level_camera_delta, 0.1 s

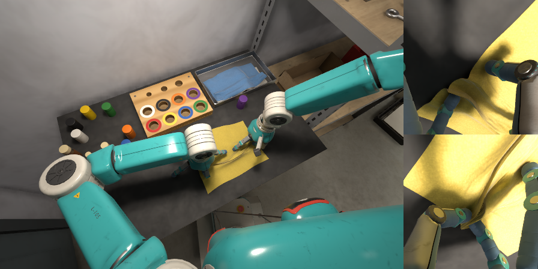R 210 632 256, -2 100 -2, -42 1 91, 0, tips 0 -8 120, 76 0 122, 0 6 119, -78 0 120. L 20 631 171, 3 100 2, -42 -1 91, 45, tips 0 31 122, 96 0 109, 0 -28 121, -92 0 112. Base. Camera 642, 3 91 40, 100 -4 0

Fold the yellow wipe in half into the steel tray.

R499504502500500501499t500508496i500500500m500491495r503500502 L498505502499500500534t500515502i500500500m500480502r498500498 B500500500
